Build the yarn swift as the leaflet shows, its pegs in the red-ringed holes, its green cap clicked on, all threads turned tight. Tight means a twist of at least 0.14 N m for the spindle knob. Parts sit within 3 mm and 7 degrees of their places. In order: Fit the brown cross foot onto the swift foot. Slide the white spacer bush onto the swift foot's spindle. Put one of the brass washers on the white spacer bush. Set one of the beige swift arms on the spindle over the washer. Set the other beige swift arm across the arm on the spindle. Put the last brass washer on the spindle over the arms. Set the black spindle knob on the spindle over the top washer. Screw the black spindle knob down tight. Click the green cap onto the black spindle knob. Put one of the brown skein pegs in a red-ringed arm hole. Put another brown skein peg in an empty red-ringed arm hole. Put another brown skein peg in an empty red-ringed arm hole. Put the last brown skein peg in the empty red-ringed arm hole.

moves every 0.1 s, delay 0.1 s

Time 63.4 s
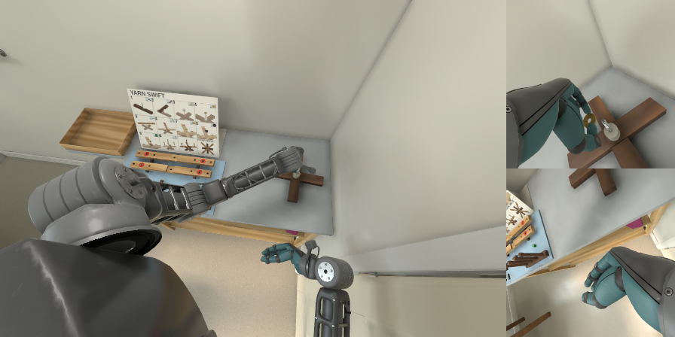C562 R513682260407534488523580555010t515534625i521559625m504559625r488560622e535650161 L553697354511599496470500405011t517472607i518435608m506456567r490458559e456650295 E561562

L507504499m500500498r500500498
hold
Lm500500498
hold
hold
L500502494
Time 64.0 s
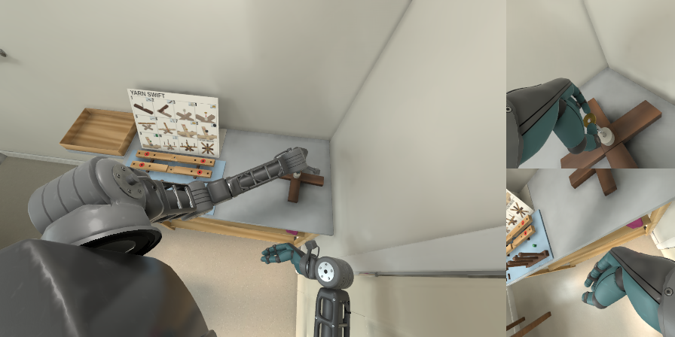C562 R513682260407534488523580555010t515534625i521559625m504559625r488560622e535650161 L555698354511599496469500405011t517472607i518435608m506456564r490458558e457650296 E561562

L501504489500500499500
L501505492
L500505499
L499504504
L499504504
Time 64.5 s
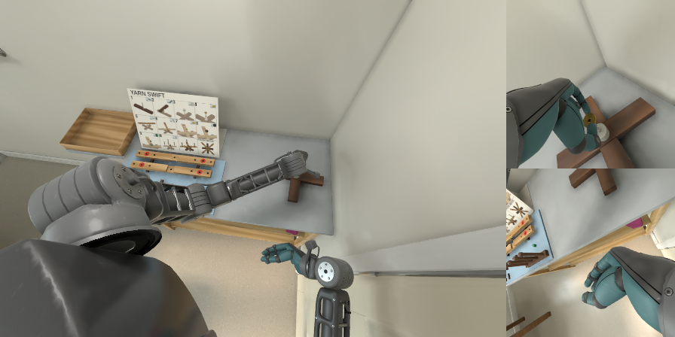C562 R513682260407534488523580555010t515534625i521559625m504559625r488560622e535650161 L555700351512599496469500405011t517472607i518435608m506456564r490458558e457651294 E561562

L500504501
L500503499
hold
hold
hold
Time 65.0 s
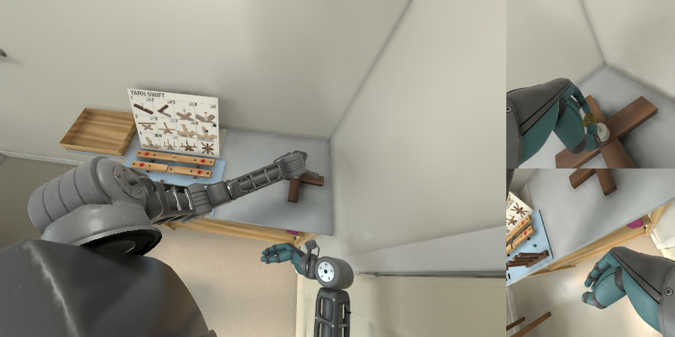C562 R513682260407534488523580555010t515534625i521559625m504559625r488560622e535650161 L555701352512599496469500405011t517472607i518435608m506456564r490458558e457651294 E561562

L500510500
L500519500e501499504
L500525499e501498506
L500525500e501497508
L500520500499500500500e502498505
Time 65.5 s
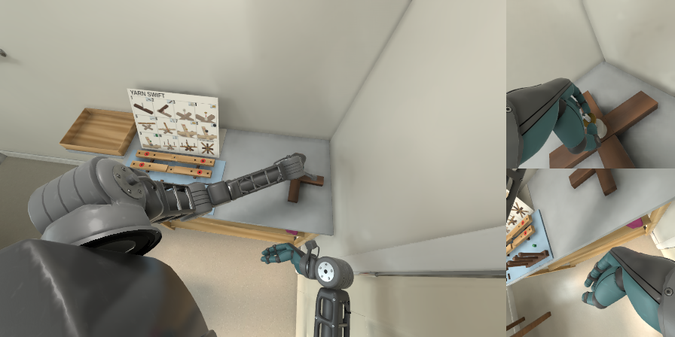C562 R513682260407534488523580555010t515534625i521559625m504559625r488560622e535650161 L555709352512599496469500405011t517472607i518435608m506456564r490458558e457650296 E561562

L500514500e503499502
L500507500e502500500
hold
L499501499
Lt500496498m500499499r500499499
Lt500497499i500504499
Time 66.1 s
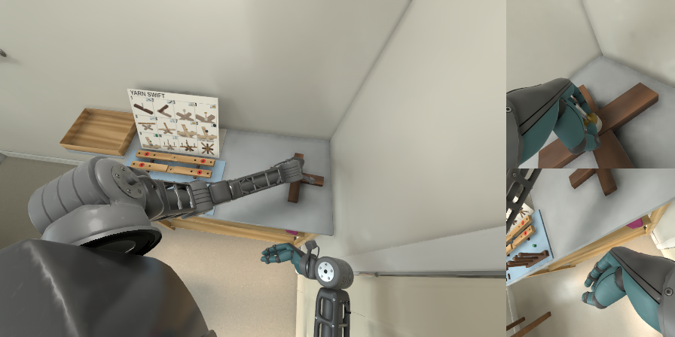C562 R513682260407534488523580555010t515534625i521559625m504559625r488560622e535650161 L555714352512599495469499405011t517472606i518435607m506455564r490458557e458650296 E561562

Lt500499500i500502500m500501500r500500499
Lt500501500i500499500m500501501r500501501
Lt500504501i500497500
Lt500505500i500495500
L500501500
